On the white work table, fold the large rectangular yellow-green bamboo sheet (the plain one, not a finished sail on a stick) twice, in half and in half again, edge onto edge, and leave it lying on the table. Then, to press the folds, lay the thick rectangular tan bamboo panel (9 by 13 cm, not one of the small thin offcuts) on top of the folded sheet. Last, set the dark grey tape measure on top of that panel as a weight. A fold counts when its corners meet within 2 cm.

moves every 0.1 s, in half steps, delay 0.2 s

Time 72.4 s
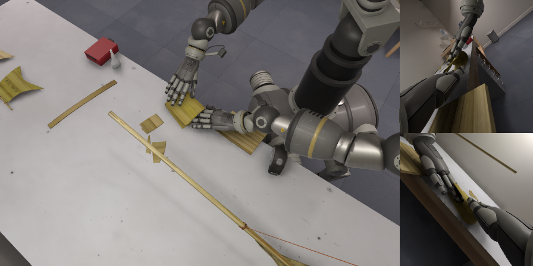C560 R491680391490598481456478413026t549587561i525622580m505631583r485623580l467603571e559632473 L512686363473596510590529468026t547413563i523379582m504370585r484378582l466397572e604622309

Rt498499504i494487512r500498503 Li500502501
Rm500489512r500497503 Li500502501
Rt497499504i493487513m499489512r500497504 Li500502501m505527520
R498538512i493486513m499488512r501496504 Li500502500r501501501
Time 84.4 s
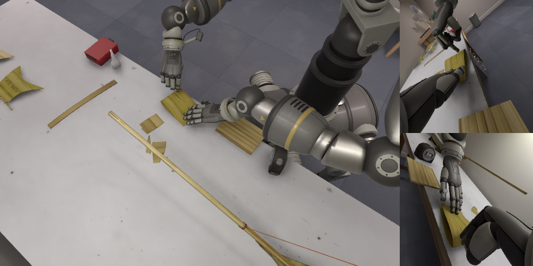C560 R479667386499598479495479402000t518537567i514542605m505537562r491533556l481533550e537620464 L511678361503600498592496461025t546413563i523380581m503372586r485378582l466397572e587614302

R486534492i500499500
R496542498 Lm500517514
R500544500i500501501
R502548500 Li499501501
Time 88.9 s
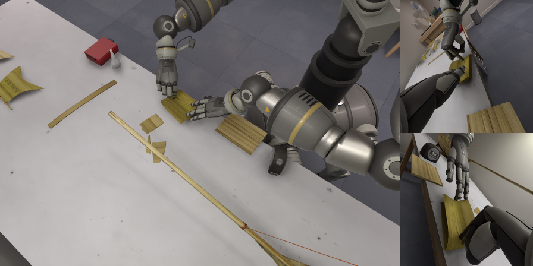C560 R480673384501597477505477403000t518537567i515539604m505537562r491533556l481533550e537620461 L516667361501600498595499469017t546413563i522379581m503387599r485378582l466397572e592611298

L540484506504478526500i501500500m500489489
L542484506504478526500i500501500
Ri501494498 L542484506502476526500
L540484506502476526500
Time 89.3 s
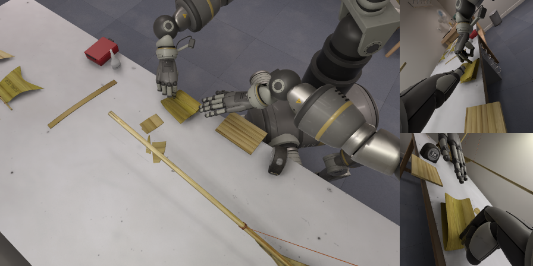C560 R480673384501597477505477403000t518537567i514540604m505537562r491533556l481533550e537620461 L526663362482598499597518486025t546413563i523379582m503372587r485378582l466397572e607613299

Ri501495498 L538484504502478526500i500501500e566510523
Ri500496498 L538486504502478526500i500501500e564508525
L536486506502480524500i500497497
L528490504502484518500
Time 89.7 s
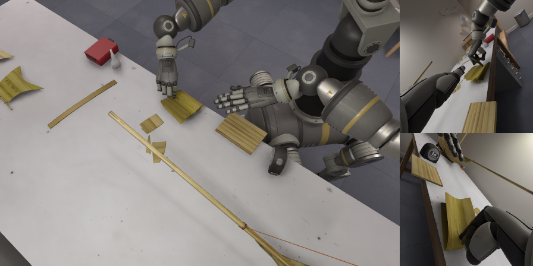C560 R480673384501597477505477403000t518537567i515540604m505537562r491533556l481533550e537620461 L534659363463593497593537504023t546413563i522383586m503371586r485378582l466397572e622615304

L518494502500488512500
Li500500499
Li500500499
L496502500500500500500
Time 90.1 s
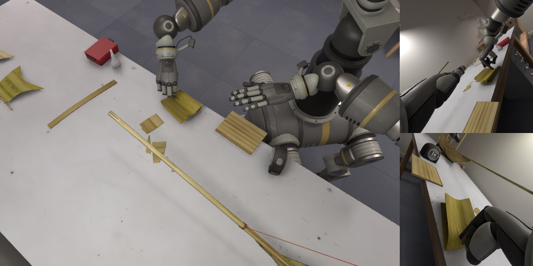C560 R480673384501597477505477403000t518537567i514540604m505537562r491533556l481533550e537620461 L539656363454589494588546512025t546413563i522380582m503371586r485378582l466397572e630616308

Ri501495498 Li500501500
Ri501494497 Li501497496
Ri501493497
Ri501492496
Ri502491496 L494504500
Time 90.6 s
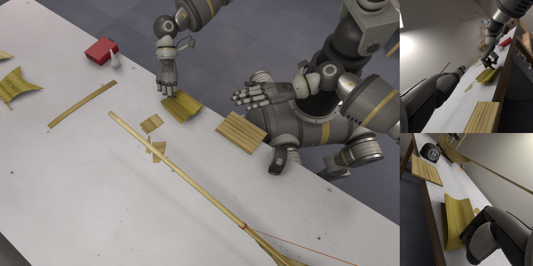C560 R480673384501597477505477403000t518537567i515540604m505537562r491533556l481533550e537620461 L539656363454588494587547512023t546413563i522383586m503371586r485378582l466397572e630616308

Ri502490496
Ri502489495 L494504500i500501500
Ri501487494
Li500497497
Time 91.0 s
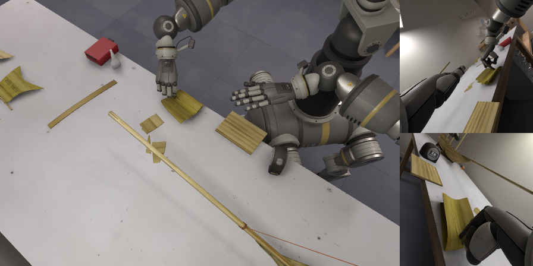C560 R479673384501597477504477403000t518537567i516539604m505537562r491533556l481533550e536620460 L539657363454588494588547512024t546413563i522382584m503371586r485378582l466397572e630617308

hold
Ri502490495
Ri502492496 Lt501500500i500499499
Lt512509505i499505505m500503503r500501501
